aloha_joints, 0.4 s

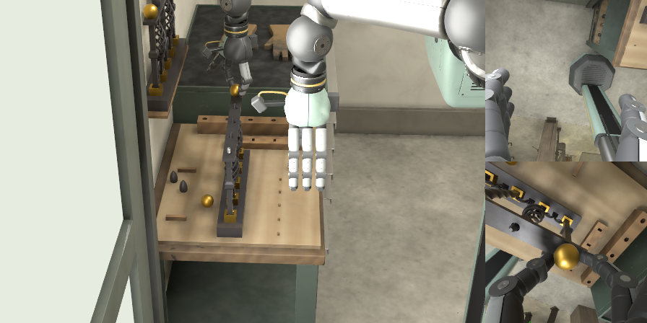R joints 112 40 -127 97 -66 14 -158, 554 -277 1107, 0 0 -100, 53 -85 0, 27, tips 0 -23 146, 23 103 129, 0 22 148, -23 102 129. L joints 155 58 -142 127 -78 28 -123, 408 338 1268, 0 0 -100, 0 -100 0, 126, tips 0 76 145, 23 -74 147, 0 -74 147, -23 -74 147. Torso joints 921. Base. Camera 479 1578 2025, 3 -85 -52, -100 -3 -1
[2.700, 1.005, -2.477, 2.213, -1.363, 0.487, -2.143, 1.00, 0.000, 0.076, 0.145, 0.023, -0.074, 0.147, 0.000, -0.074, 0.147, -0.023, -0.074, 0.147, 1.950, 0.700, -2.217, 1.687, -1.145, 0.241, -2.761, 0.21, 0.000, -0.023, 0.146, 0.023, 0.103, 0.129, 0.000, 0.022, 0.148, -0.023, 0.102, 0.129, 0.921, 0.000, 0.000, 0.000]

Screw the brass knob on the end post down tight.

[2.700, 1.007, -2.477, 2.215, -1.363, 0.485, -2.142, 1.00, 0.000, 0.076, 0.145, 0.023, -0.074, 0.147, 0.000, -0.074, 0.147, -0.023, -0.074, 0.147, 1.882, 0.737, -2.107, 1.682, -1.219, 0.189, -1.909, 0.06, 0.000, 0.009, 0.129, 0.023, 0.093, 0.137, 0.000, -0.022, 0.120, -0.023, 0.094, 0.137, 0.921, 0.000, 0.000, 0.000]
